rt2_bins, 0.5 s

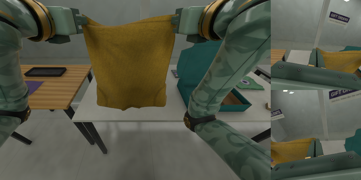R 515 -123 527, 95 27 -15, 27 -96 1, 3. L 511 160 527, 96 -24 -15, -24 -97 -1, 2. Base. Head 0 43. Camera 147 0 584, 73 0 -68, 0 -100 0

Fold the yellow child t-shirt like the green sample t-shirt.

0 116 121 84 122 152 117 253 120 126 84 134 152 135 252 128 128 128 128 128
